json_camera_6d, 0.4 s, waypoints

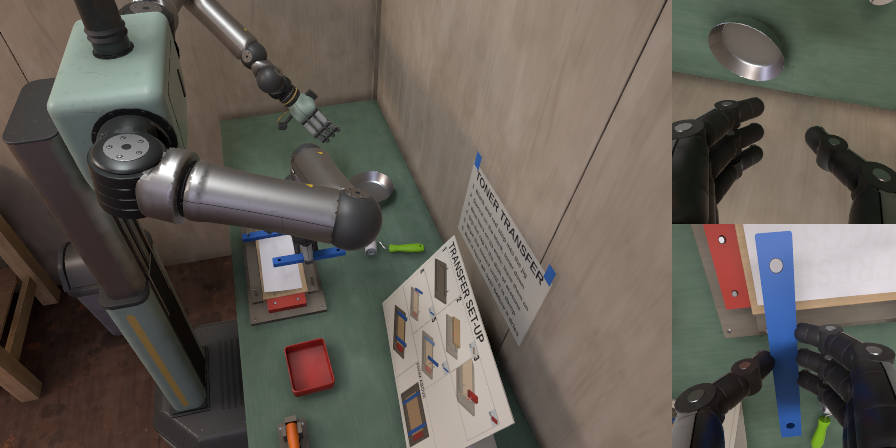R -73 77 1243, 3 66 75, -18 -74 65, 16, tips 0 -17 143, 23 17 146, 0 17 146, -23 17 146. L -21 -288 1475, 69 48 54, -16 -63 76, 34, tips 0 27 145, 23 -25 147, 0 -25 147, -23 -25 146. Base. Camera 1108, -2 -67 -74
{"right": {"position": [-0.073, 0.077, 1.243], "rotation": [-0.983, 0.160, -0.094, -0.182, -0.736, 0.652], "gripper": 0.016, "thumb": [0.000, -0.017, 0.143], "index": [0.023, 0.017, 0.146], "middle": [0.000, 0.017, 0.146], "ring": [-0.023, 0.017, 0.146]}, "left": {"position": [-0.021, -0.288, 1.475], "rotation": [-0.707, 0.610, 0.358, -0.156, -0.628, 0.763], "gripper": 0.034, "thumb": [0.000, 0.027, 0.145], "index": [0.023, -0.025, 0.147], "middle": [0.000, -0.025, 0.147], "ring": [-0.023, -0.025, 0.146]}, "base": [0.000, 0.000, 0.000]}

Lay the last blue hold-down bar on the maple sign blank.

{"right": {"position": [-0.147, 0.108, 1.261], "rotation": [-0.978, 0.172, -0.118, -0.206, -0.731, 0.650], "gripper": 0.001, "thumb": [0.000, 0.009, 0.130], "index": [0.023, 0.003, 0.141], "middle": [0.000, 0.003, 0.141], "ring": [-0.023, 0.002, 0.140]}, "left": {"position": [-0.021, -0.288, 1.475], "rotation": [-0.707, 0.610, 0.358, -0.156, -0.628, 0.763], "gripper": 0.034, "thumb": [0.000, 0.027, 0.145], "index": [0.023, -0.025, 0.147], "middle": [0.000, -0.026, 0.147], "ring": [-0.023, -0.025, 0.146]}, "base": [0.000, 0.000, 0.000]}
